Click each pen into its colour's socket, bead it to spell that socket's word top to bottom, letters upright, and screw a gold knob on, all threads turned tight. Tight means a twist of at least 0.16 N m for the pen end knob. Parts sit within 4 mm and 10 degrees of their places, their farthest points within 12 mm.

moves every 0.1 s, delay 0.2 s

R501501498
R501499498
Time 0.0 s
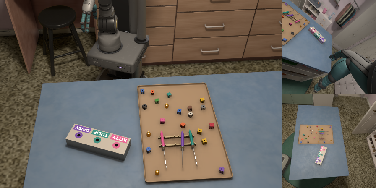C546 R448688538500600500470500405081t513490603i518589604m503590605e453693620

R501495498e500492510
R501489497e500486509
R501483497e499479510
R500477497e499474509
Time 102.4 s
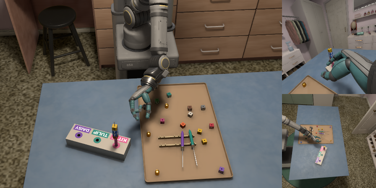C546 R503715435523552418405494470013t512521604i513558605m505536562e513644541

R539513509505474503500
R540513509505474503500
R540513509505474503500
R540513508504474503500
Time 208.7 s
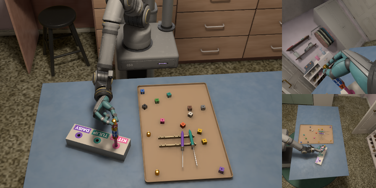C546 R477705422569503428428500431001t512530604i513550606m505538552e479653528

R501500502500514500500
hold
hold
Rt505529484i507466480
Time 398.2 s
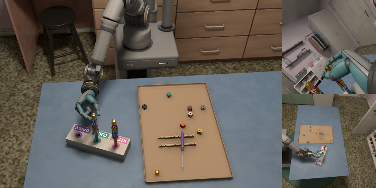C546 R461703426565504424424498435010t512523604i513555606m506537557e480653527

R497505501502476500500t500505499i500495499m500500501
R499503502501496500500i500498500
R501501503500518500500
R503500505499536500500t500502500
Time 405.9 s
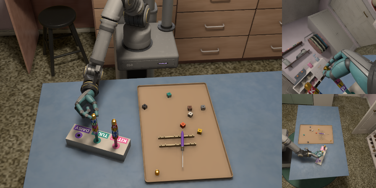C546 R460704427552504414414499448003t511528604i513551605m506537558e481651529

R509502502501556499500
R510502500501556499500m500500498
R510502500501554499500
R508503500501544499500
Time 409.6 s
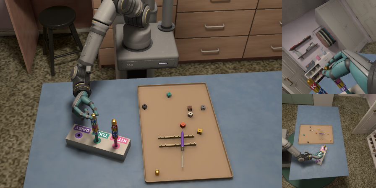C546 R460703427563504422422498437003t512527604i513550605m505537560e481651529

R508503503501555499500m500500497
R509503502501555499500
R509503501500555499500
R509503500500553499500t502509497i501490497m500500498
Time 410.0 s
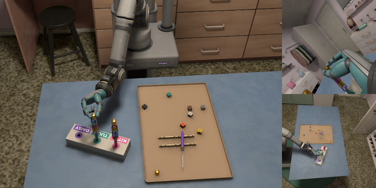C546 R460704427516504401401499484003t512528604i513550605m506537557e492649529

R508504500501543499500i502491497m500500498
R506504501501531499500t503508498m500500498
R503503502501514499500t502507498i501491497m500501498
R500502502500498500500t501506499i501493498
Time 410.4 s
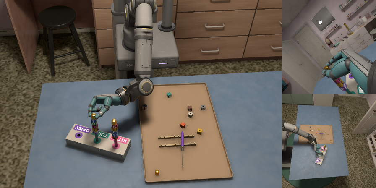C546 R461704427461504408408499539003t512528604i513551606m506537555e502658521

R497501502499479500500t499502499i500498499m500500501
R495501502499464500500t499500500i500501500
R493501502500453500500t499499500i500501500
R492502502501447500500t500498500i500501500
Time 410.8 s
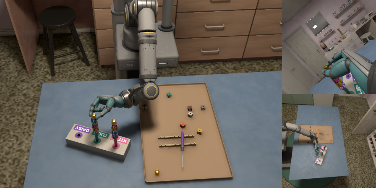C546 R461704428456505410410500544005t513528604i514552606m506538553e503659520

R492504502502446499500t500497500i500502500
R492506502502446499500i500503500
R492506500502446499500t500498500m500500502
R492505499502444500500t500498500i499501500m500499505
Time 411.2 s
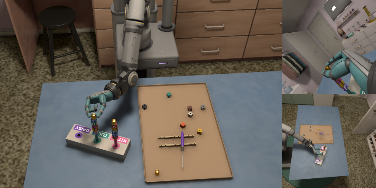C546 R461703427515504401401499485008t513525604i513554606m506537554e492649529

R492505497502442500500m500500505
R491504497502441500500m500500502
R492506497502445500500t500505500i500494499m500500504
R493506498503454500500t501503500
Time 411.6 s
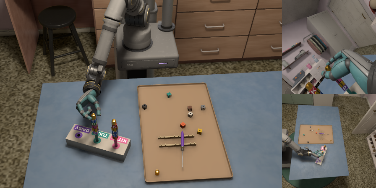C546 R461703426568504426426498432011t512523604i513556606m506537559e477655526

R496506500502470501500t500501500i500497500
R498504502501490501500t500501500
R501501503500511500500t500505499i501496499m500500499
R503499504499531500500t501509498i502491497m500500497
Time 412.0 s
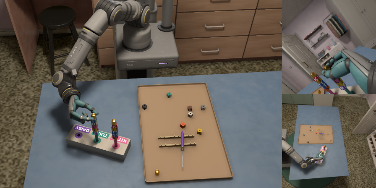C546 R460704427593505463463500407006t513526604i513552605m506536562e468667521

R505499505499545500500t501510497i502489496
R507500507500553500500m500500497
R508501508501556500500t502510497i501490497m500500497e549461522
R509502507501555499500
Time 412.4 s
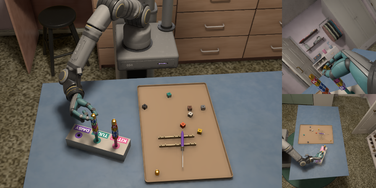C546 R460704427582504443443499418003t512528604i513551605m506537560e472659525

R508502506501554499500t504510497m500500497
R508502504501554499500
R508502502501555499500
R509502501501556499500m500500498
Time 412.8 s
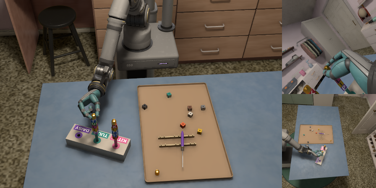C546 R460704427536504407407499464003t511529604i513551605m506537557e487649530

R509502500500555499500
R509503500501548499500
R507503500501537499500t505509497m500501498
R504503501501520499500
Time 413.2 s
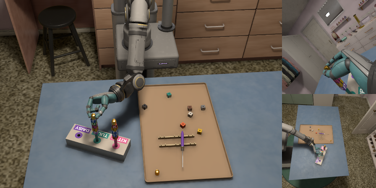C546 R461704427478504402402499522003t511529604i513551605m506537554e499654525

R501502502500504499500t504508498
R499500502499486500500t501504499i501495499
R496500502499470500500t498500500i500501500m500499501
R494500502499457500500t499499500
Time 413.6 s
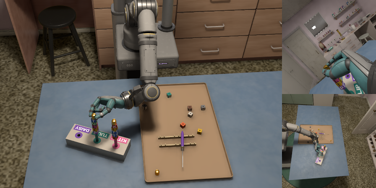C546 R461705427451506413413500549003t514529604i513551605m506538553e503661519

R492501503500449500500t499498500i500501500
R491503503501446500500t500498500i500501500
R492505502502446499500t500497500i500502500
R492506501502446499500i500502500m500500502
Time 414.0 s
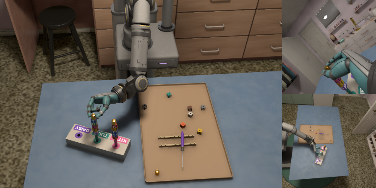C546 R461703427487503401401499513006t512527604i513554606m506537553e499652526

R492505499502445500500t500498500m500500505
R492505498502443500500t501498500
R492505497502441500500m499500502
R492505497503442500500m499500502
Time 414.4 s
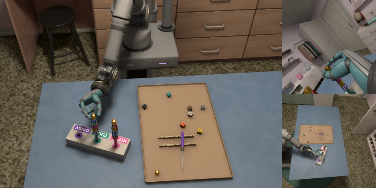C546 R461703427550503413413498450010t512524604i513556606m506536557e482651528

R493506498503450500500
R495506499503461501500m500500502
R497505500502475501500m500500502
Rm500500502
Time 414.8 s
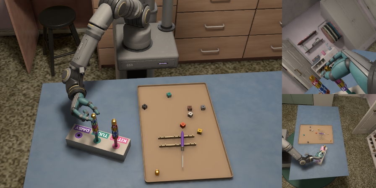C546 R460704426587504451451499413011t513523604i513556606m505536559e471662523

Rm500500502
hold
hold
hold
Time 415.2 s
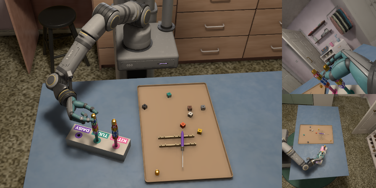C546 R460705427595506471471500404011t513523604i513556606m505536561e466670520

Rt500504500i500494499
R500501500500502500500
R500501501500508500500
R501501502499516500500t500499500i500499499
R503500504499530499500t500502500i501495499
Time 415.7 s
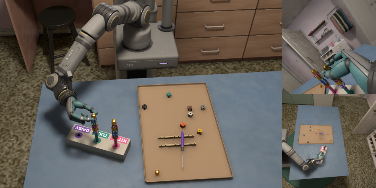C546 R460705427595506470470500405006t513526604i513553605m505536562e466670520

R504500505499543500500t500506498i501491497m500500498
R506500507500552500500t501509497i502489497m500500497e543448526
R508501508501555500500
R509502507501555499500t502509497m500500497
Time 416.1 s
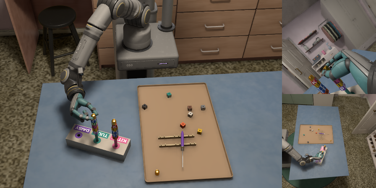C546 R460704426580504440440498420004t512527604i513550605m505536561e471660524

R509503506501555499500
R509502504501554499500t503508498m500500497
R509502503501555499500
R509502501501555499500
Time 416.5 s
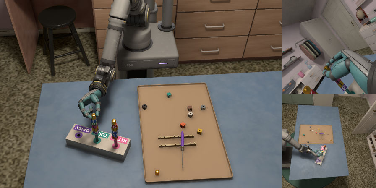C546 R460704427533504406406499467003t512528603i513551605m505536557e486649529

R510502500500555499500i501489496m500500498
R509503500501551499500
R508503500501540499500
R505503501501526499500m500501498
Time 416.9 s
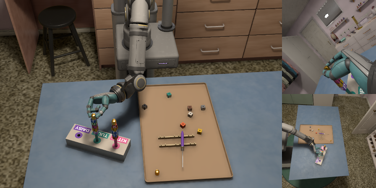C546 R461704427476504403403499524003t512528603i513551605m505537555e498653525

R502502501500509499500
R500501501499492500500t501504499i501494498m500500499
R497500502499474500500t499501500i500499500m500499501
R494500502499460501500t499499500i500501500
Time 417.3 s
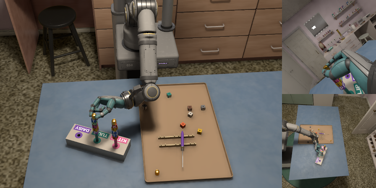C546 R461705428451506413413500549004t514528603i513551605m505537553e503661519

R492500502500451500500t499498500i500501500
R492502502501447500500t500497500i500501500
R492504502502446499500t500498500
R492506501502446499500t500500499
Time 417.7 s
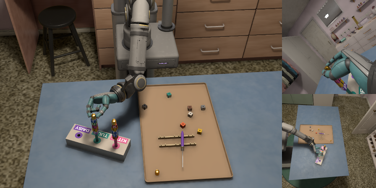C546 R461703427490503401401499510006t513526604i513553606m505536554e499653525

R492505499502445499500t500501500
R492505498502444500500
R492504497502442500500i500501499m500500501
R492505496502441500500t500498501m500501503
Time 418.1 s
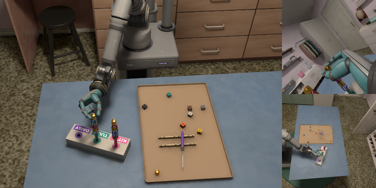C546 R461704427546504411411499454007t513526603i513554606m505536554e487649529

R493506497502447500500i500502500m500500503
R494506498502457501500
R497505500502472501500t500499500m500498504
R499503501501485501500t500499500
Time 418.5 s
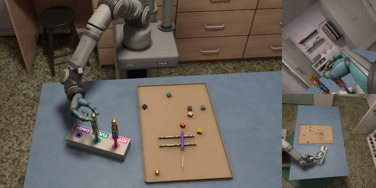C546 R460704426588504453453499412010t513524604i513556605m505537557e472660524

R500502501
Rm500501501
Rm500501501
hold
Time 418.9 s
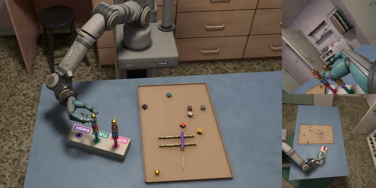C546 R460705427595506470470500405010t513523604i513556605m506535560e466670520

Rt500503500i500496500m500501502
R499501500t500505500i500495500
R499501500500502499500i500495500
R499501501500507499500t500501500i501497499
R501500502500516500500t500504499i501494498m500500498
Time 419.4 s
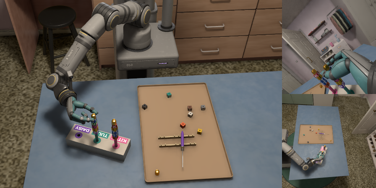C546 R460705427595506470470500405007t513525604i513554606m506536562e466670520

R503499504499531500500t501508497i502490496m500500497
R505499505499544500500e537447524
R506500507500553500500t501509497i501490497m500500497e545449526
R507501508501556500500
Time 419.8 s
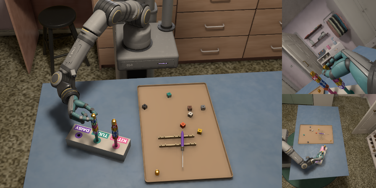C546 R459705427590505457457500410003t513528604i513551605m506536561e469664522

R508502507501556500500t503510498m500500497
R508502506501555500500t504509497
R509502504501554499500
R509501502501555499500t505509498m500500497
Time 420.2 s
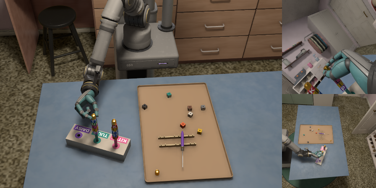C546 R460704427551504414414499449003t510528604i513551605m506537557e482651529

R509502500501555499500
R509502499500555499500
R509503499501550499500
R507503500501539499500m500501499
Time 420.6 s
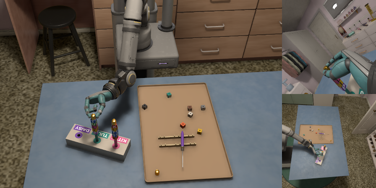C546 R460704427496504400400499504003t511528604i513551605m506537554e496651527

R504503501501524498500
R501503502500507499500
R499502502499490500500t501504498i501494498
R496501502499473500500t499501500i500499500
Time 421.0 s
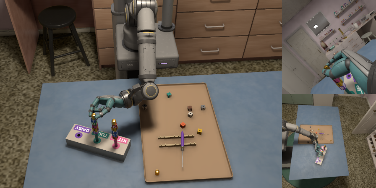C546 R461704427452505412412499548003t514529604i513552605m506537553e503661519

R494500502499459500500t499500500i500501500m500499500
R492501503500450500500t500499500i500501500
R491503503501446499500t500498500i500502500
R492505502503446499500t500497500i500503500
